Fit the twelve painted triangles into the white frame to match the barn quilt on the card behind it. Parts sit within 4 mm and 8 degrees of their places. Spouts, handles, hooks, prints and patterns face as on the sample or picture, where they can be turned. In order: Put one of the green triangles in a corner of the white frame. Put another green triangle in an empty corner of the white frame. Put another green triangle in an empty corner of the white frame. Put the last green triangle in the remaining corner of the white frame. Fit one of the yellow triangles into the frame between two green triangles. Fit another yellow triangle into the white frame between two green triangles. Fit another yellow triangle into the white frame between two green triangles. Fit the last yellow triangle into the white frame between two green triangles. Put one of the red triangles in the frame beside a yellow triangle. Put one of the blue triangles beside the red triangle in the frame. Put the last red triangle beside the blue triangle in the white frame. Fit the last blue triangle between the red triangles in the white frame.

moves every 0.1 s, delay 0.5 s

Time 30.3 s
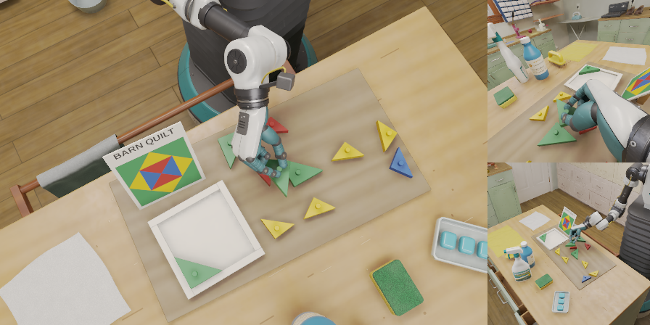C575 R511719300552570452432501427001t515534624i516555626m507545564r490543557l478542552e460708402

R484511469501525501500
R489516478500518500500
R493517489500510500500
R496514496t501506498i501492497
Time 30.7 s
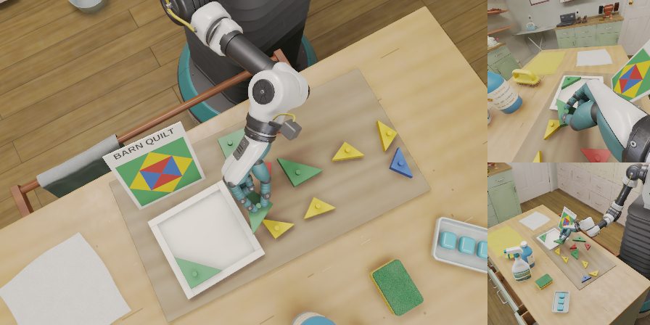C575 R501719282525570433406501465001t515534624i516556626m507545563r490543557l478542551e474704386

R499509501500501500500t501505498
Rt501503499i501495498m500499502r500499501l501500501
Ri501496499m500499503r500499502l501499502
R500498501t501505499m500499503r500499503
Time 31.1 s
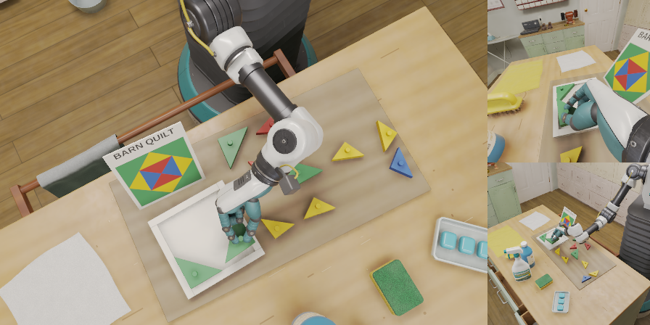C575 R494725269503571429400500496001t515534624i516556626m507545563r490543557l478542551e483696375

Rm500500503l500499502
hold
hold
R499497502
